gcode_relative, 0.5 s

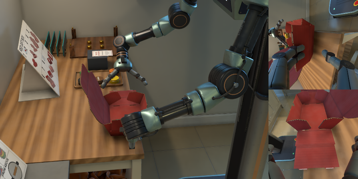R 469 -196 54, 0 78 -63, 100 0 0, 126, tips 0 -102 126, 12 102 129, -12 101 129. L 473 195 83, -1 -74 -67, 0 67 -74, 45, tips 0 31 145, 12 -31 147, -12 -30 147. Base. Camera 554 1179 834, -8 -86 -50, -100 10 0

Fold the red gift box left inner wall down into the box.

T1 G91 G1 X6.3 Y21.7 Z-24.1 A-2.1 B0.1 C0.0 S126.1
T2 G91 G1 X0.0 Y0.0 Z0.0 A0.0 B0.0 C0.0 S45.0
